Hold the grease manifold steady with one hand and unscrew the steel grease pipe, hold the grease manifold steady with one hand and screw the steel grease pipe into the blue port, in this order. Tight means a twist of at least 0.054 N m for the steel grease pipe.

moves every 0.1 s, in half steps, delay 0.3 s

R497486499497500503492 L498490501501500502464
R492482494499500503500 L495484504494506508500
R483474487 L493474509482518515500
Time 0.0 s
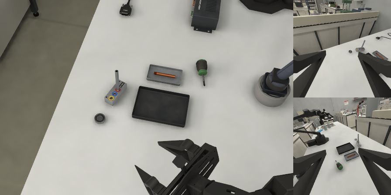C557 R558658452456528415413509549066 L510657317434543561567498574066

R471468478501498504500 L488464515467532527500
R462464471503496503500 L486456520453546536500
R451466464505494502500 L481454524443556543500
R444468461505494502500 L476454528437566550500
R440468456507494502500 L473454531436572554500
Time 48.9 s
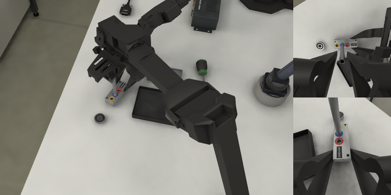C557 R492718397463570439413498550029 L488697389500600498544502590020

L501478504506356504500
L501478504506356504500
L499478504506356504500
L499478504506356504500
L499478504506356504500
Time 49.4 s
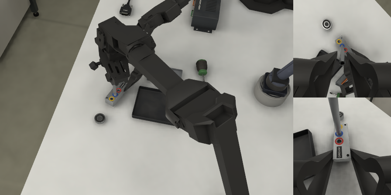C557 R492718397463570439413498550029 L488698389500600498443501582020

L499478504506356504500
L499478503506356504500
L499478503506356504500
L499478503506354504500
L499478503506354504500
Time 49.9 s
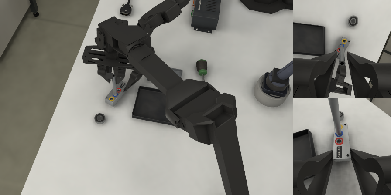C557 R492718397463570439413498550029 L488698389500600498401499490020

L499478503506356504500
L499478503506356504500
L501478502506356504500
L501478504506354504500
L499476504508354504500
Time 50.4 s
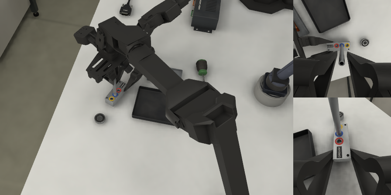C557 R492718397463570439413498550029 L488698389500600498451498413020

L499476504508356504500
L499476504508356504500
L499474503506356504500
L497474503506354504500
L497474503506356504500
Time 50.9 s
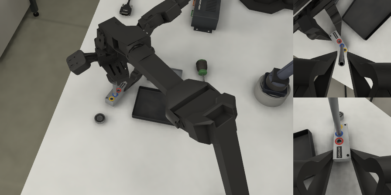C557 R492718397463570439413498550029 L488698389500600498562499421020

L497474503506356504500
L497474503506356504500
L497474503506380504500
L497474503506426504500
L497474503506466504500
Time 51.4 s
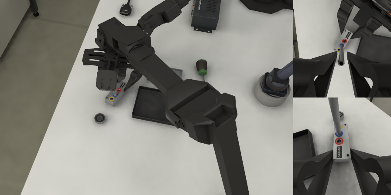C557 R492718397463570439413498550029 L488698389500600498600500506020

hold
hold
L497474503506498504480
hold
hold
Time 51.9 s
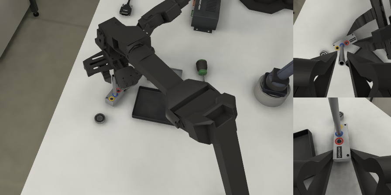C557 R492718397463570439413498550029 L488698389500600498588501547020

hold
L497472503506526504500
L496472506505572502500
L494472506505614502500
L494472506505636502500
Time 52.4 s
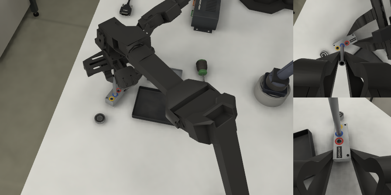C557 R492718397463570439413498550029 L488698389500600498590501545009

L494474506505642502500
L494474506505642502500
L494474508505644502500
L494474508505644502500
L494474508506644504500
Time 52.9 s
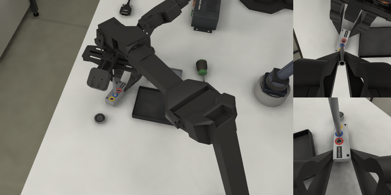C557 R492718397463570439413498550029 L488698388500600498589499455009

L494474508506644504500
L494474508506644504500
L494474508504644505500
L494474508504644505500
L494474508504644505500
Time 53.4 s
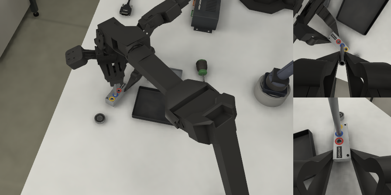C557 R492718397463570439413498550029 L488698389500600499504499400009

L494474506503644503500
L494474506503644503500
L494474506503644503500
L494474506504644505500
L495474504504644505500
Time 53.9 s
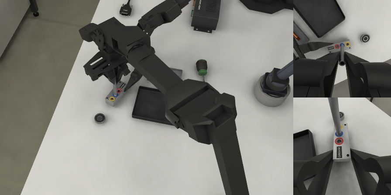C557 R492718397463570439413498550029 L488698389500600498415499448009

L495474504504644505500
L495474504504644505500
L494474502503644503500
L494476502503644503500
L494476502503644503500
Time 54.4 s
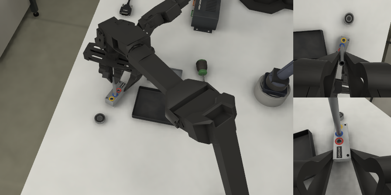C557 R492718397463570439413498550029 L488698389500600498408501539009

L494476502503644503500
L494476502503644503500
L494476502505644502500
L494476502505644502500
L495476504506620504500
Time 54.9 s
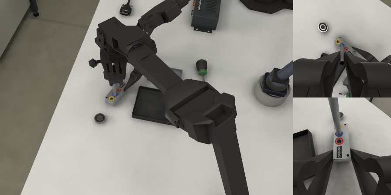C557 R492718397463570439414498550029 L488698389500600498490502599009

L495476504506578504500
L495476504506538504511
hold
hold
hold
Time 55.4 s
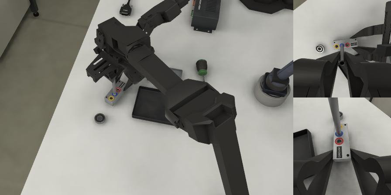C557 R492718397463570439414498550029 L488698389500600499568501574011

L496474501506476504500
L496474501506428504500
L496474501506386504500
L496474501506362504500
L497474503506356504500
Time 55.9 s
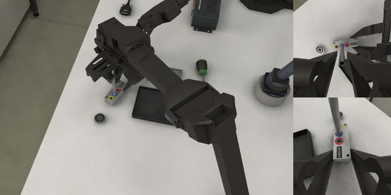C557 R492718397463570439414498550029 L488698389500600499560501580020

L497472503506356504500
L497472503506356504500
L497472503508356504500
L498472505508354504500
L498472505508354504500
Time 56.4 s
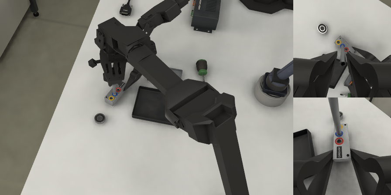C557 R492718397463570439414498550029 L488698389500600498472501596020

L497472503508354504500
L497472503506354504500
L495472504506356504500
L495472504506356504500
L496472506508356504500
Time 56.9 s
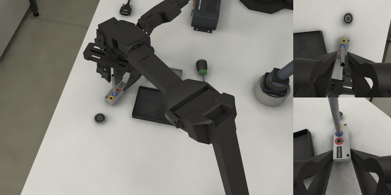C557 R492718397463570439414498550029 L488698389500600498401500511020

L494472506508354506500
L494472506508354506500
L494472506506354506500
L496472506506354504500
L496470506506356504500
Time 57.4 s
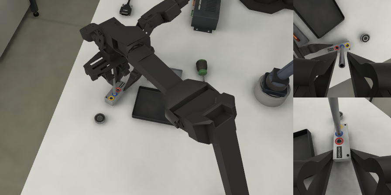C557 R492718397463570439414498550029 L488698389500600498434499425020

L496472506508356504500
L494472506508356506500
L494472506508354506500
L495472504506354504500
L495472504506354504500
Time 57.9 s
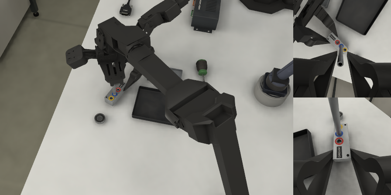C557 R492718397463570439414498550029 L488698389500600498544498410020

L495472504506356504500
L493472505506356506500
L493472505506356506500
L494472506506380506500
L496472506508424506500
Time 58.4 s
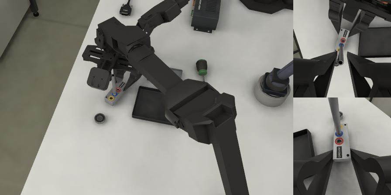C557 R492718397463570439414498550029 L488698389500600498599499485020

hold
hold
hold
L496474508505498502500
L495476510503500503480
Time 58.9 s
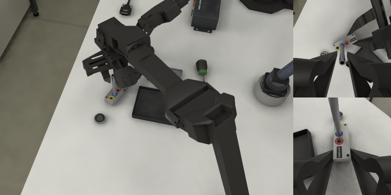C557 R492718397463570439414498550029 L488698389500600499589501547020

L495478510
L495482510
hold
hold
hold
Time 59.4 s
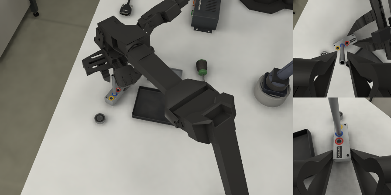C557 R492718397463570439414498550029 L487698389500600498588501547020

hold
hold
L496480508505508502500
L496478506505548502500
L496474506505594502500
L496474506505628502500
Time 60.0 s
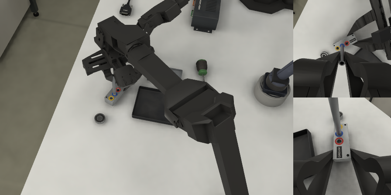C557 R492718397463570439414498550029 L488698389500600498589501546009

L496474506505640502500
L496474506505644502500
L494476506504642505500
L494476506504642505500
L494476506504644505500
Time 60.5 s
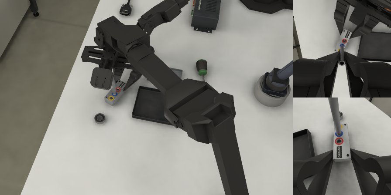C557 R492718397463570439414498550029 L488698389500600498597500474009

L495476504503644503500
L495476504503644503500
L495476504503644503500
L495476504503644503500
L495476504503644503500
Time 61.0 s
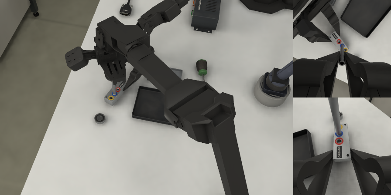C557 R492718398463570439414498550029 L488698389500600499525499403009

L495476504503644503500
L496476506503644503500
L496476506503644503500
L496476506503644503500
L496476506503644503500
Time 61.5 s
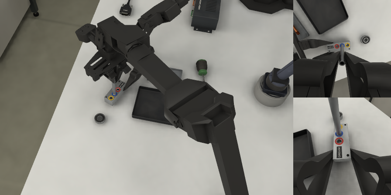C557 R492718398463570439414498550029 L487698389500600499421499439009

L496476506503644503500
L496478506503644503500
L496476506503644503500
L496476506503646503500
L496476506503644503500
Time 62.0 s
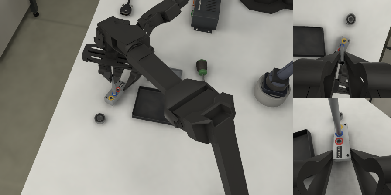C557 R492718397463570439414498550029 L487698389500600498408501539009

L496476506504644505500
L496476506504644505500
L496476506503646503500
L496476506503646503500
L495478504503638503500
